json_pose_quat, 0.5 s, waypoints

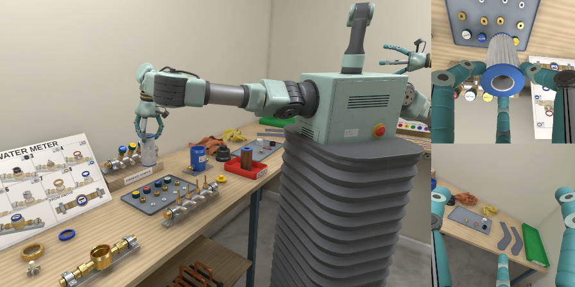R 304 -419 544, 76 65 -7, 65 -76 -1, 142, tips 0 -82 147, 71 41 147, -71 41 147. L 315 661 266, 8 12 -99, -96 27 -4, 51, tips 0 34 146, 30 -17 146, -28 -16 146. Base. Camera -705 642 575, 92 -24 -33, -25 -97 0
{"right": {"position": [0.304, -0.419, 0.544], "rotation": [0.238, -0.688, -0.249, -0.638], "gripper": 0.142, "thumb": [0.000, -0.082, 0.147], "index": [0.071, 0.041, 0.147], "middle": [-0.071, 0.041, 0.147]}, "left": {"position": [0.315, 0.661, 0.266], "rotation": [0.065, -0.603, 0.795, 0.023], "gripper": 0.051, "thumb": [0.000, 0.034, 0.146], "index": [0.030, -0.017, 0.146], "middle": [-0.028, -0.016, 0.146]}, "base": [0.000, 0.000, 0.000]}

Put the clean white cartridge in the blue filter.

{"right": {"position": [0.304, -0.419, 0.543], "rotation": [0.238, -0.688, -0.249, -0.639]}, "left": {"position": [0.460, 0.495, 0.264], "rotation": [0.069, -0.405, 0.912, 0.003], "gripper": 0.036, "thumb": [0.000, 0.018, 0.141], "index": [0.011, -0.003, 0.138], "middle": [-0.009, -0.006, 0.138]}}
